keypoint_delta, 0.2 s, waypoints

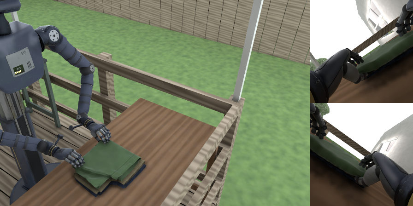R -385 1170 1045, 68 68 -27, 62 -73 -29, 39, tips 15 20 124, 21 73 125, 4 74 125, -12 73 122, -28 75 109. L -282 1170 1206, 53 68 -50, -51 73 45, 37, tips 15 -23 124, 21 -74 125, 4 -77 125, -12 -73 122, -28 -76 109. Base. Camera 1224, 1 59 81, 100 -2 0

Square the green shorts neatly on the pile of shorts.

R500498500507492496493508504t500504500i500495500m500495500r500496500l500495500 L500498500503496498497504502t500498501i500505500m500505500r500505500l500505500 B500500500
